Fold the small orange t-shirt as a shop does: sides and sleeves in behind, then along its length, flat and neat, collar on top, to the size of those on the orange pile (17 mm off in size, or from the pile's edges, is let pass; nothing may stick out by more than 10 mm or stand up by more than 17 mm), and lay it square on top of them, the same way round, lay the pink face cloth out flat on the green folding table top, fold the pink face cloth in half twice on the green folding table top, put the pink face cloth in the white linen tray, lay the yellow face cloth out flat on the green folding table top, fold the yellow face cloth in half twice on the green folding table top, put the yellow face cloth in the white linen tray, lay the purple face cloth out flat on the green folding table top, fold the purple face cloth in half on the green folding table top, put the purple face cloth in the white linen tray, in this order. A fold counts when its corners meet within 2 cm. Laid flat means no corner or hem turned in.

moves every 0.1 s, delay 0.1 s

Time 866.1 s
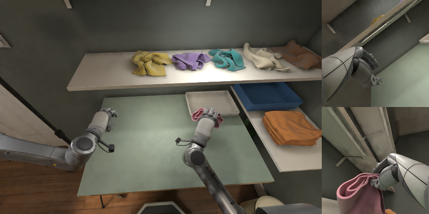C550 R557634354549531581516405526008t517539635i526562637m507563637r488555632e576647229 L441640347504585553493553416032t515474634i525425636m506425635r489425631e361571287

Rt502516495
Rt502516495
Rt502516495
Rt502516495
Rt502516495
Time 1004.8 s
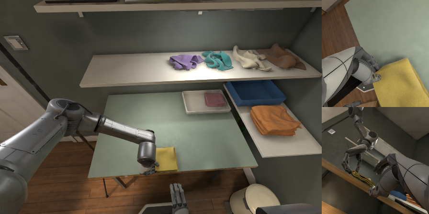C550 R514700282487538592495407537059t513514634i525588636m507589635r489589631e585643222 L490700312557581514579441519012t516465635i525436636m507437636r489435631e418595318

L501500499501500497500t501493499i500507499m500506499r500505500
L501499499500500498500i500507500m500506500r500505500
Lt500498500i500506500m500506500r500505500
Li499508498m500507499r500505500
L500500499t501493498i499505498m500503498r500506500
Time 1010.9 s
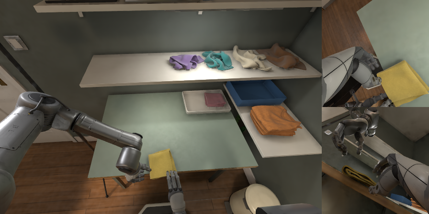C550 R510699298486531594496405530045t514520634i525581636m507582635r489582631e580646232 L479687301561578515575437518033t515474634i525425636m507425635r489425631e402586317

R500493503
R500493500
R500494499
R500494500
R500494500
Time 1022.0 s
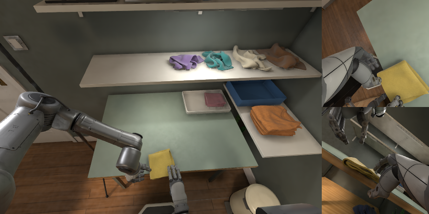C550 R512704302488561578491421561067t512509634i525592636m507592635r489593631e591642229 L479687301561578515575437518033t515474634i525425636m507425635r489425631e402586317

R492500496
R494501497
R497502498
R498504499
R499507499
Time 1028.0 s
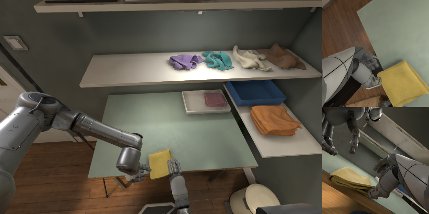C550 R512692305488561578491421561066t512509634i525592636m507592635r489593631e597640230 L479687301561578515575437518033t515474634i525425636m507425635r489425631e402586317

R500498499
R500497499
R501497498
R500497498
R500498499
hold
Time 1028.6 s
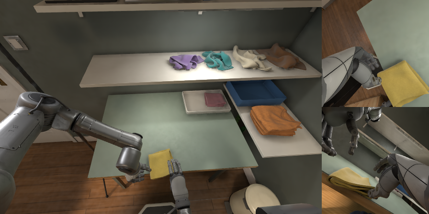C550 R512691305488561578491421561066t512509634i525592636m507592635r489593631e598640230 L479687301561578515575437518033t515474634i525425636m507425635r489425631e402586317

hold
hold
R500498499
R500497499
R500497499
hold
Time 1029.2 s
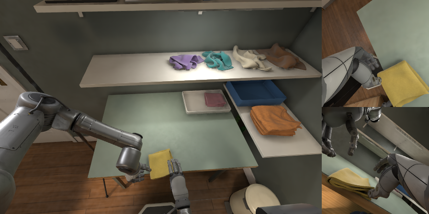C550 R512690305488561578491421561066t512509634i525592636m507592635r489593631e598640229 L479687301561578515575437518033t515474634i525425636m507425635r489425631e402586317

hold
hold
R500497500
R500496500e502500505
R500496500
hold
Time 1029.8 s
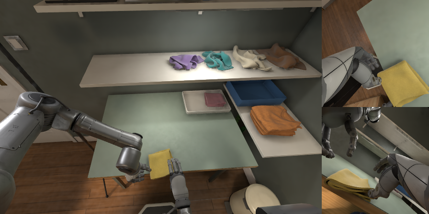C550 R512689305488561578491421561066t512509634i525592636m507592635r489593631e599639230 L479687301561578515575437518033t515474634i525425636m507425635r489425631e402586317

R500499499
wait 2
R499500500
R499500502
R499501504
R499502505
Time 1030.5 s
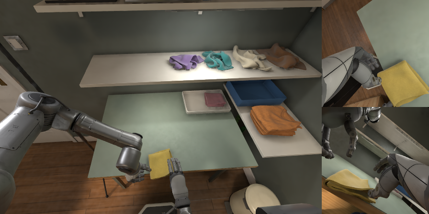C550 R512689306488561578491421561066t512509634i525592636m507592635r489593631e598639231 L479687301561578515575437518033t515474634i525425636m507425635r489425631e402586317

R499502505
R499502505
R500501504
R500501502
hold
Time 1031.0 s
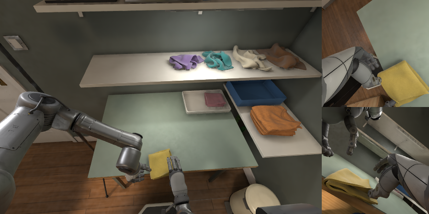C550 R512690309488561578491421561066t512509634i525592636m507592635r489593631e597640233 L479687301561578515575437518033t515474634i525425636m507425635r489425631e402586317

hold
hold
R500502498497500499500t500501500i500499500m500498500r500498500
R500504498494500499500t501505500i500496500m500495500r500495500
R500504498493500499500
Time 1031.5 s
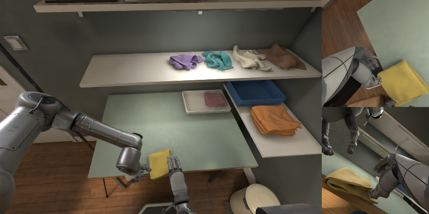C550 R512691309489564576491423563065t512510634i525591636m507591635r489592631e597640233 L479687301561578515575437518033t515474634i525425636m507425635r489425631e402586317

R501504498493500499500t501504500i500496500m500495500r500495500
R501504498494500499500t501504500i500495500m500495500r500495500
R501503497494500499500t501504500i500495500m500495500r500495500
R501502497493500499500t501504500i500495500m500495500r500495500
R501503497493500499500t501504500i500495500m500495500r500495500
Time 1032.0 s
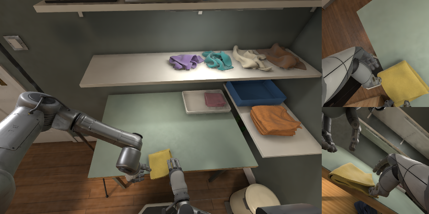C550 R512694307490573567490432572050t513517634i525584636m507583635r489584632e599639232 L479687301561578515575437518033t515474634i525425636m507425635r489425631e402586317

R501503497t501504500i500494500m500495500r500495500
R502503496t501504500i500494500m500495500r500495500
R502503495t501504500i500494500m500495500r500495500
R501502495t501504500i500494500m500495500r500495500
R500501496t501503500i500494500m500495500r500495500
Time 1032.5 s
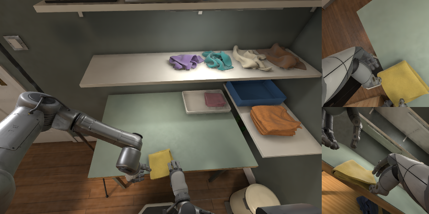C550 R513696306491576564489435576035t514524634i525574636m507574635r489575632e600639232 L479687301561578515575437518033t515474634i525425636m507425635r489425631e402586317

Rt501503500i500494500m500495500r500494500
R500500499t501503500i500494500m500495500r500494500
Rt501504500i500494500m500495500r500494500
Ri500494499m500495500r500494500
Rt501504501i500494500m500495500r500494500
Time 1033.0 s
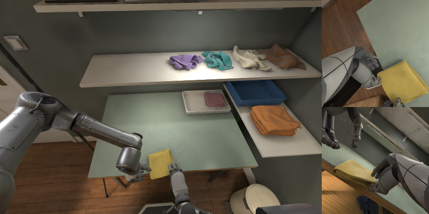C550 R513696305491576564489435576021t515529634i525565636m507566635r489566632e600639231 L479687301561578515575437518033t515474634i525425636m507425635r489425631e402586317

Rt501504500i500495500m500495500r500494500
Rt501505500i500495500m500495500r500494500
Rt501506500i500494500m500495500r500494500
Ri500494500m500495500r500494500
Rt501505500i500493499m500495500r500494500
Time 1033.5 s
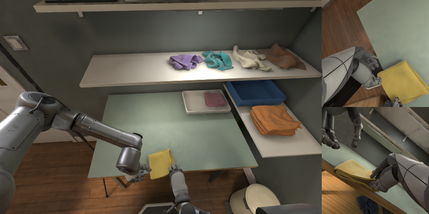C550 R513696305491576564489435576006t516536634i525557636m507559635r489557632e600639231 L479687301561578515575437518033t515474634i525425636m507425635r489425631e402586317

Rt501505500m500494500
R501499500t501506500m500494500
R503499500t501507499
R504499501m499497498
R504499501t501511497i498495498m499495497
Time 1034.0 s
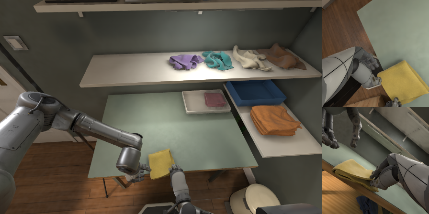C550 R514696305491576564489435576000t516538636i526553635m507554637r489552632e600639232 L479687301561578515575437518033t515474634i525425636m507425635r489425631e402586317

R503499501t502515495i497492497m499494497
R503499501t502516495
R503499501t502515495
R504499500t502515495
R504499500t502515495
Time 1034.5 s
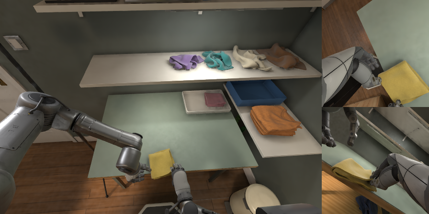C550 R516696307491576564489435576000t517539635i525553635m507553636r489552632e602638232 L479687301561578515575437518033t515474634i525425636m507425635r489425631e402586317

R504499501t502514495
Rt502514495
Rt502514495
Rt502515495
Rt502515495
Rt502515495
Rt502515495
Rt502515495
R500499500501500500500t501509497i499498499m500501498r499505500
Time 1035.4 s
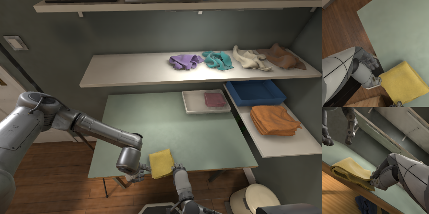C550 R517696307491576564489435576000t517539635i525553635m507553636r489552632e603637232 L479687301561578515575437518033t515474634i525425636m507425635r489425631e402586317

R500499501503500500500t499495499i501513501m500514500r499518501
R499499501505500501500t497483500i501524501m500524500r500527500
R499498500507500501500t497480500i500526500m500519500r501520499
R499497499507500501500i499517499m500515499
R499497498507500501500r500506500
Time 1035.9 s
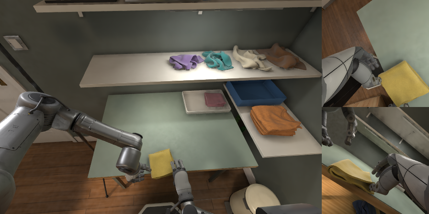C550 R517695308490571570490429570037t514523634i525578636m507575636r489577631e602638232 L479687301561578515575437518033t515474634i525425636m507425635r489425631e402586317

R499497497507500501500t500498500i500501500
R499497495507500501500
R499497493507500501500
R500498492507500501500
R500499490507500501500
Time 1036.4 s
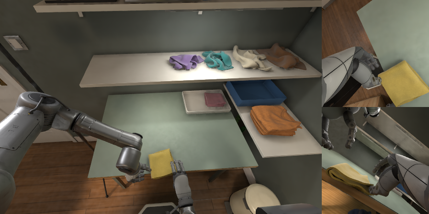C550 R516694307489562578491422561045t514520634i525581636m507581635r489582632e599639230 L479687301561578515575437518033t515474634i525425636m507425635r489425631e402586317

R499499488507500501500
R499500488507500501500
R498501488507500501500
R496504489506500501500e490504501
R494507490505500501500
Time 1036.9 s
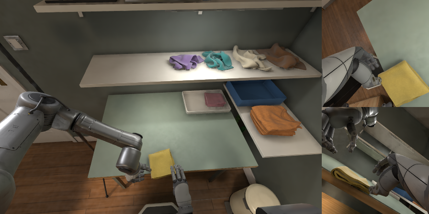C550 R515693301487550586493413550045t514520634i525581636m507581635r489582632e596640227 L479687301561578515575437518033t515474634i525425636m507425635r489425631e402586317

R490508493
R486509496
R484510498
R484509499
R488506500500500500500
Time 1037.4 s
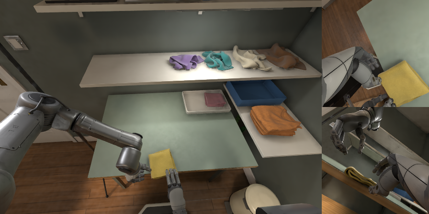C550 R509698298487547587493412546045t514520634i525581636m507581635r489582632e587643227 L479687301561578515575437518033t515474634i525425636m507425635r489425631e402586317

R492504501
R496502500
hold
hold
hold
R498501499500503500500 L495494498500501502500
